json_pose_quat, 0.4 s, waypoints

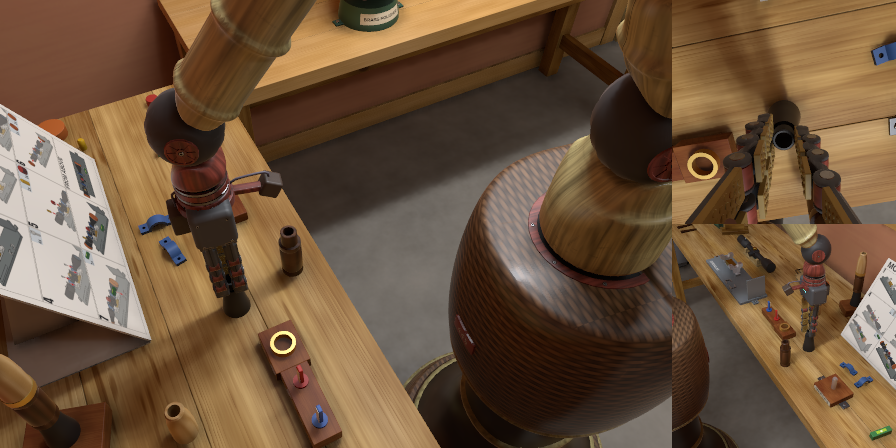R 525 -137 944, 0 0 -100, 0 -100 0, 19. Camera 521 362 1632, -19 -60 -77, -95 32 -1
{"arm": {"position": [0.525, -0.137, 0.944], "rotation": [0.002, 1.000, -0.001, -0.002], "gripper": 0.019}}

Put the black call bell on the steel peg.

{"arm": {"position": [0.524, -0.166, 0.977], "rotation": [0.002, 1.000, -0.001, -0.001], "gripper": 0.012}}
